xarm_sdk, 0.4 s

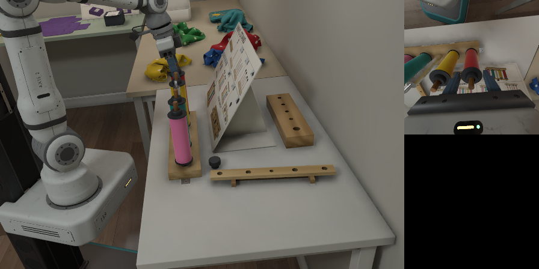R 295 332 189, 17 5 -98, -34 94 -1, 54. Camera 734 -673 623, -30 80 -53, 95 29 -9
arm.set_servo_cartesian([295.4, 331.9, 189.0, -179.5, 10.2, -159.7])
arm.set_gripper_position(418)

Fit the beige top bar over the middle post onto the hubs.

arm.set_servo_cartesian([283.2, 327.2, 199.0, -179.5, 10.2, -159.7])
arm.set_gripper_position(464)
